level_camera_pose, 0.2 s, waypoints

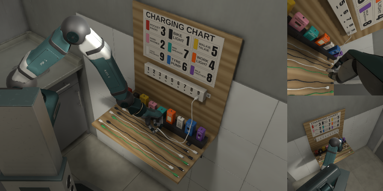R 56 1005 867, 17 95 -27, 93 -6 35, 1, tips 17 36 124, 17 58 125, 7 45 63. Base. Camera 1989, 0 67 74, 100 0 0
R514751467517595473593494535001t500500500i500500500m500500500 B500500500

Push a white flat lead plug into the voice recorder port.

R523748475529590468586490550000t501514495i502486495
